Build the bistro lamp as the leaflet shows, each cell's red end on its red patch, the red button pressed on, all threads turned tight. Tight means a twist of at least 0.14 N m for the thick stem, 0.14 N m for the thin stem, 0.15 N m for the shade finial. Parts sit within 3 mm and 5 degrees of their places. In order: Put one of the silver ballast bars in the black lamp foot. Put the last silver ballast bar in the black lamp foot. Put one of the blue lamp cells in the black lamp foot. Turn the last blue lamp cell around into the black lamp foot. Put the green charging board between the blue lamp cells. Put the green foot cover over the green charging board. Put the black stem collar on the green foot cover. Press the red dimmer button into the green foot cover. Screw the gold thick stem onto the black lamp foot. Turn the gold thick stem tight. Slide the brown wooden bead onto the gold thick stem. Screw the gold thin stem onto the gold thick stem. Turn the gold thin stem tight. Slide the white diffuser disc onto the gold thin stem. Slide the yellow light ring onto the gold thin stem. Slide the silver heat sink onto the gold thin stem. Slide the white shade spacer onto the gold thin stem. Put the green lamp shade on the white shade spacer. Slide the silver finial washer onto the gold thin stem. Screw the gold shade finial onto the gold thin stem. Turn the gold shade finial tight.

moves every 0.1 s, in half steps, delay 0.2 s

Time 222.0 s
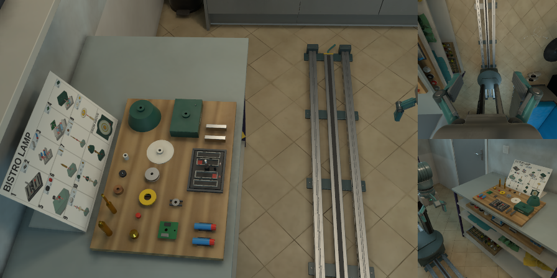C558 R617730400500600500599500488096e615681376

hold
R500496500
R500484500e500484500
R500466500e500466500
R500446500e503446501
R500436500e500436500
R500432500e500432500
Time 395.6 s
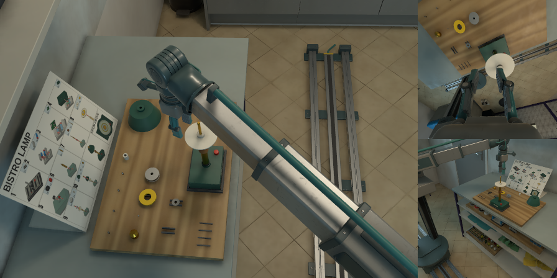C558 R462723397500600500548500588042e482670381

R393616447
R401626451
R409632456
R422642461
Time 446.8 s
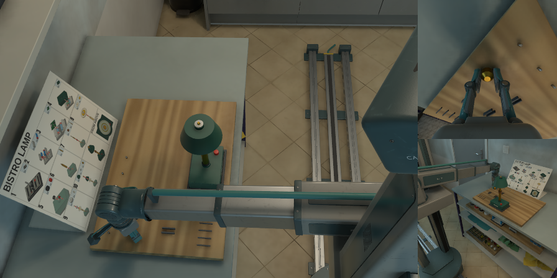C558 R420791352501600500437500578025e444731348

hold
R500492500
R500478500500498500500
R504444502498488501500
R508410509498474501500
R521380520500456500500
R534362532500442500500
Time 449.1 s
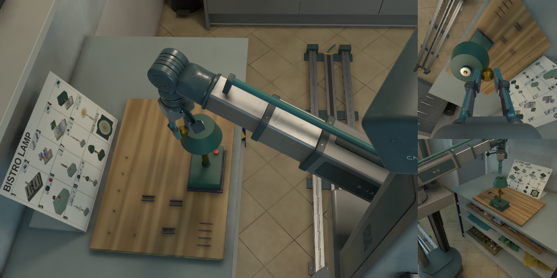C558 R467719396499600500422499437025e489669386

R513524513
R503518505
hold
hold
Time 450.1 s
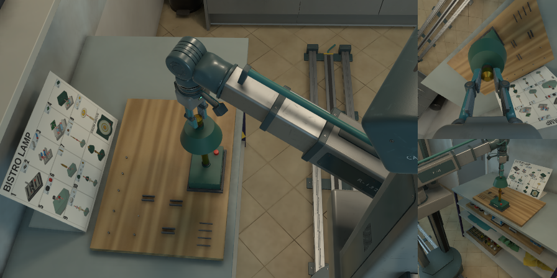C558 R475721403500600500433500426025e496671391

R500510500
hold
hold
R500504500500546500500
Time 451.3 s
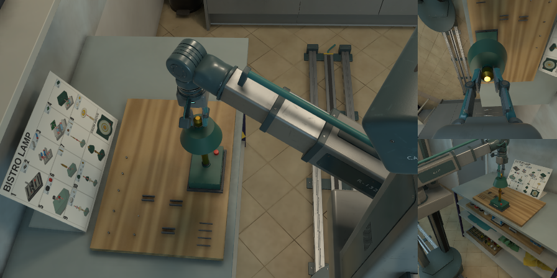C558 R475723403500600500403500524025e496672391

R500504500500654500500
R500504500500654500500
R500504500500654500500
R500504500500654500500
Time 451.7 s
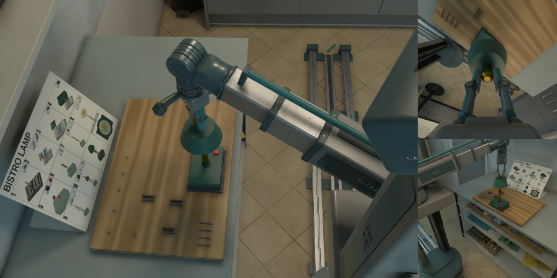C558 R475723403500600500452500588025e496672391

R500504500500654500500
R500504500500654500500
R502504499500654500500
R502504499500654500500
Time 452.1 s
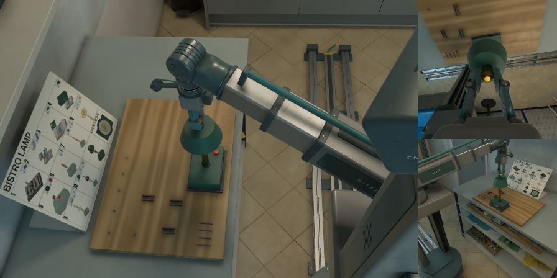C558 R475723403500600500533500594025e496672391

R502504499500654500500
R500504500500654500500
R500504500500654500500
R500504500500654500500
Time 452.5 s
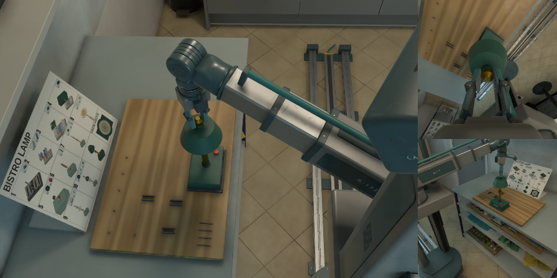C558 R475723404500600500592500539025e496672391

R500504500500654500500
R500504500500654500500
R500504500500654500500
R500504500500654500500
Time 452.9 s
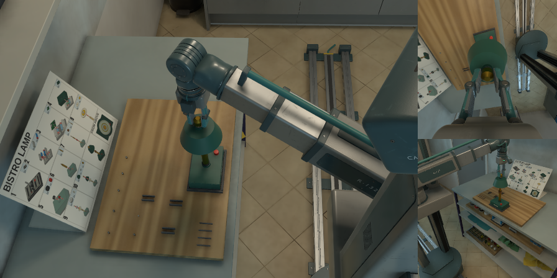C558 R475723404500600500591500459025e496672391

R500504500500654500500
R500504500500654500500
R500504500500646500510
R500504500500612500508
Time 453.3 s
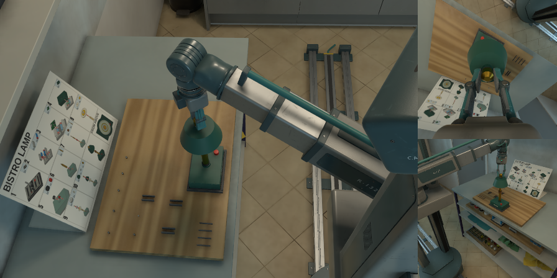C558 R475723403500600500531500405025e496672392

R500504500500572500500
hold
hold
hold
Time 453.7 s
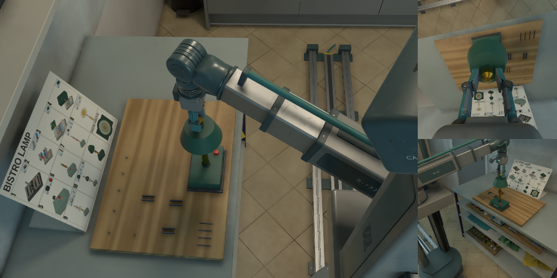C558 R475723404500600500473500404034e496673392

hold
hold
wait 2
R500500500500454500500
R500500500500408500500
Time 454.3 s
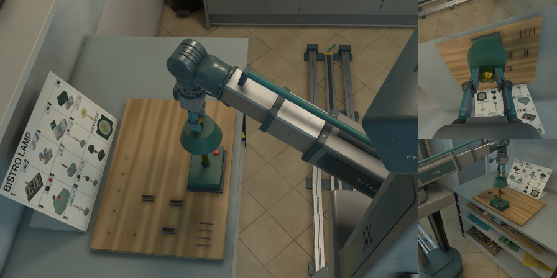C558 R475723403500600500470500405033e496673391

R500500500500370500500
R500500500500356500500
R500500500500350500500
R500500500500348500500
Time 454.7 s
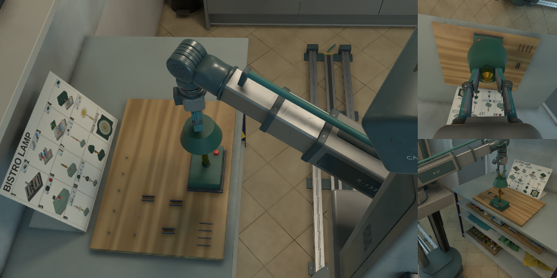C558 R475723403500600500516500401033e496673391

R500500500500348500500
R500500500500348500500
R500500500500348500500
R500500500500348500500
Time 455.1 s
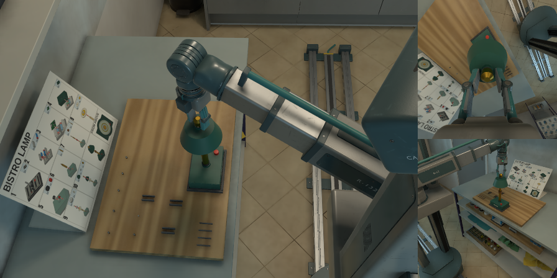C558 R475723403500600500583500445033e496673391

R500500500500348500500
R500500500500346500500
R500500500500346500500
R500500500500348500500
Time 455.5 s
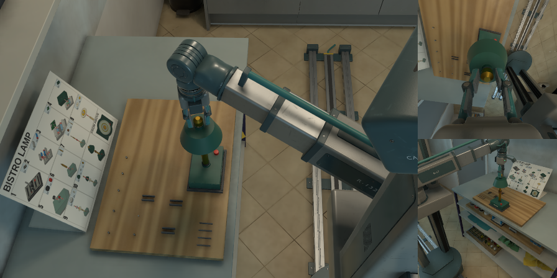C558 R475723403500600500597500524033e496673391

R500500500500348500500
R500500500500348500500
R500500500500348500500
R500500500500348500500
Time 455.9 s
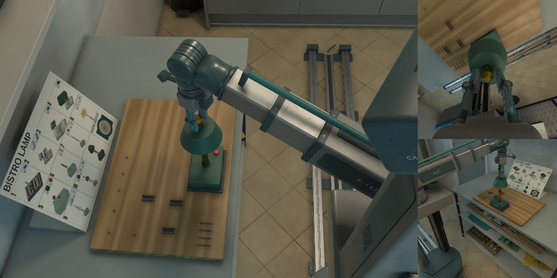C558 R475723403500600500547500588033e496673391

R500500500500348500500
R500500500500346500500
R500500500500346500500
R500500500500348500500
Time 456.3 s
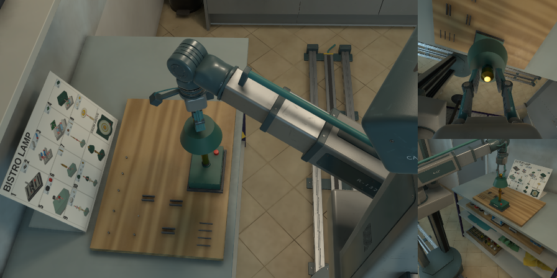C558 R475723403500600500467500594033e496673392

R500500500500348500500
R500500500500348500500
R500500500501348502500
R500500500501348502500
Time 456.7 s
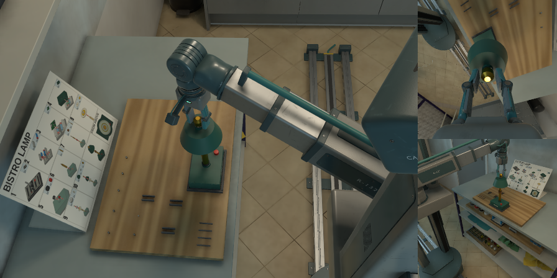C558 R475723403500600500408500539033e496673392

R500500500501348502500
R500500500500354500481
R500500500500388500500
R500500500500430500500
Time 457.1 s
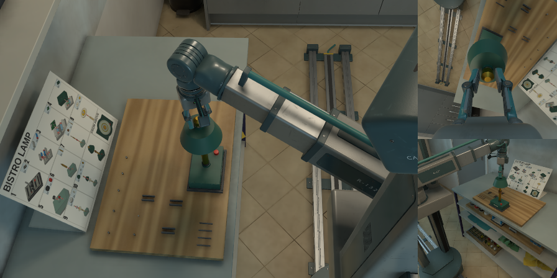C558 R475723403500600500409500459033e496673391

R500500500500466500500
R500500500
hold
hold
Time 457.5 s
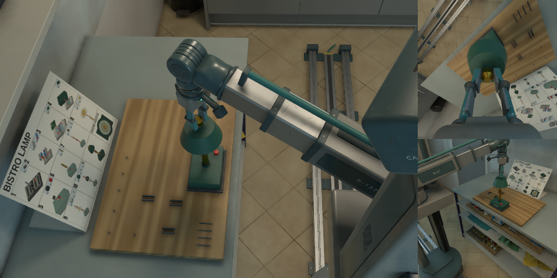C558 R475723403500600500432500426025e496673391

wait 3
R500500500500546500500
R500500500500592500500
R500500500500630500500
R500500500500644500500
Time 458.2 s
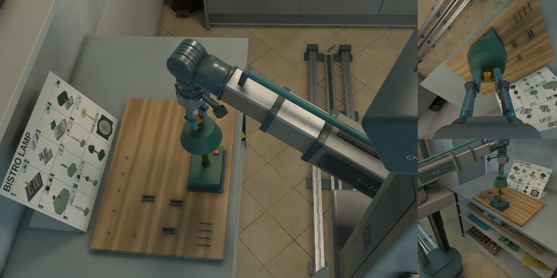C558 R475723403500600500430500428025e496673391

R500500500500650500500
R500500500500652500500
R500500500500654500500
R500500500500654500500
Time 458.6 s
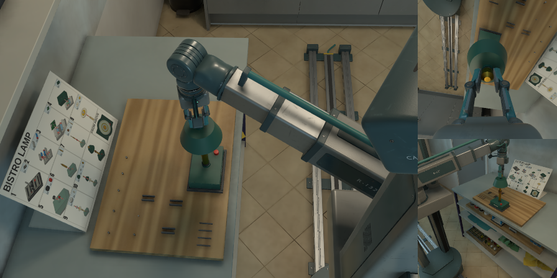C558 R475723403500600500400500493025e496673391

R500500500500652500500
R500500500500652500500
R500500500500652500500
R500500500500652500500
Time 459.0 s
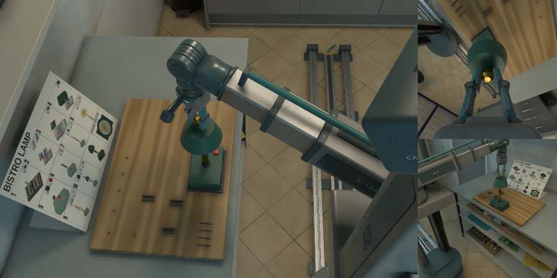C558 R475723403500600500428500570025e496673391

R500500500500654500500
R500500500500654500500
R500500500500654500500
R500500500500652500500
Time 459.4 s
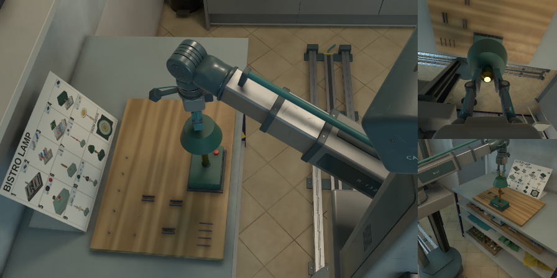C558 R475723403500600500503500600025e496673391

R500500500500652500500
R500500500500652500500
R500500500500652500500
R500500500500652500500
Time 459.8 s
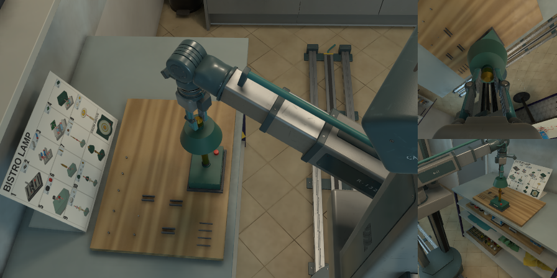C558 R475723403500600500576500565025e496673391

R500500500500654500500
R500500500500654500500
R500500500500654500500
R500500500500652500500
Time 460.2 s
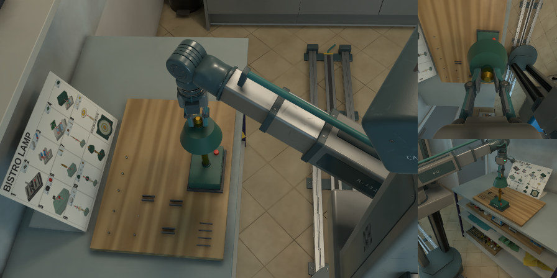C558 R475723403500600500599500488025e496673391

R500500500500652500500
R500500500500652500500
R500500500500652500500
R500500500500646500510
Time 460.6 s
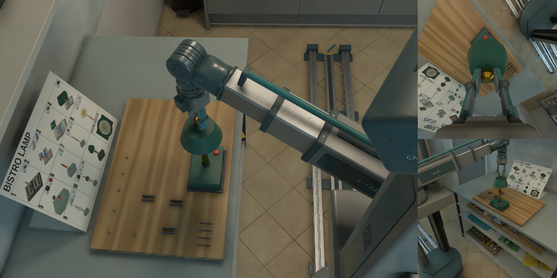C558 R475723403500600500558500419025e496673391

R500500500500612500508
R500500500500570500500
R500500500500534500500
hold
